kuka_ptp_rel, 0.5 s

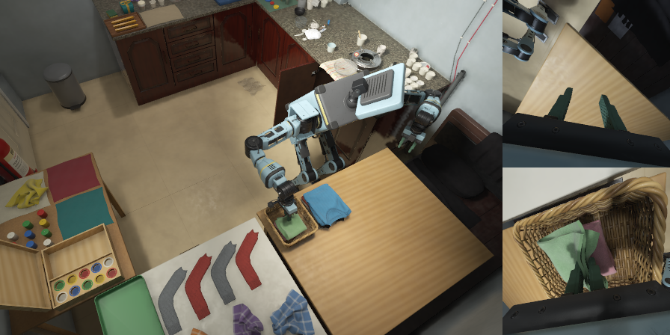R joints 130 88 -90 97 89 -78 -83, 491 -564 839, 28 2 -96, -96 -2 -28, 11. L joints 124 64 -68 128 101 -92 5, 432 241 910, 13 -22 -97, 87 50 0, 50. Torso joints 276. Base. Camera 1038 -1097 2361, -49 27 -83, 45 89 3

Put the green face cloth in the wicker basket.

R: PTP_REL {A1 -0.30, A2 0.75, A3 -0.07, A4 0.87, A5 -0.50, A6 0.56, A7 -0.37}
R: GRIP(5.8)
